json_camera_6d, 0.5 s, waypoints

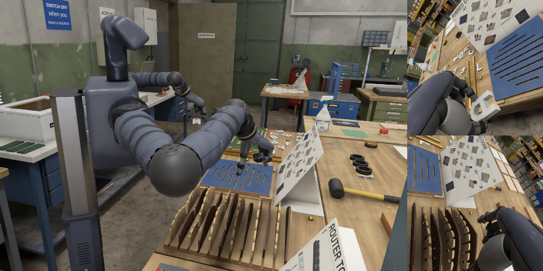R 156 100 899, -2 95 32, 81 -17 56, 72, tips 15 -12 123, 15 106 124, 6 43 74, -10 40 66, -21 39 60. L -34 -83 1415, -3 87 50, -100 -1 -4, 21, tips 15 -22 124, 15 -70 126, 6 -45 63, -10 -43 56, -22 -42 51. Base. Camera 653, 2 -95 -32
{"right": {"position": [0.156, 0.100, 0.899], "rotation": [-0.590, -0.269, 0.761, 0.807, -0.173, 0.564], "gripper": 0.072, "thumb": [0.015, -0.012, 0.123], "index": [0.015, 0.106, 0.124], "middle": [0.006, 0.043, 0.074], "ring": [-0.010, 0.040, 0.066], "little": [-0.021, 0.039, 0.060]}, "left": {"position": [-0.034, -0.083, 1.415], "rotation": [0.025, 0.501, -0.865, -0.999, -0.012, -0.036], "gripper": 0.021, "thumb": [0.015, -0.022, 0.124], "index": [0.015, -0.070, 0.126], "middle": [0.006, -0.045, 0.063], "ring": [-0.010, -0.043, 0.056], "little": [-0.022, -0.042, 0.051]}, "base": [0.000, 0.000, 0.000]}

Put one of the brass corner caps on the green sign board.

{"right": {"position": [0.231, 0.144, 0.950], "rotation": [-0.434, -0.347, 0.831, 0.900, -0.129, 0.416], "gripper": 0.043, "thumb": [0.015, 0.007, 0.124], "index": [0.015, 0.084, 0.125], "middle": [0.006, 0.043, 0.075], "ring": [-0.010, 0.040, 0.066], "little": [-0.021, 0.039, 0.060]}, "left": {"position": [-0.034, -0.083, 1.415], "rotation": [0.025, 0.501, -0.865, -0.999, -0.012, -0.036], "gripper": 0.006, "thumb": [0.015, -0.031, 0.123], "index": [0.016, -0.059, 0.124], "middle": [0.006, -0.045, 0.063], "ring": [-0.010, -0.043, 0.056], "little": [-0.021, -0.042, 0.051]}, "base": [0.000, 0.000, 0.000]}
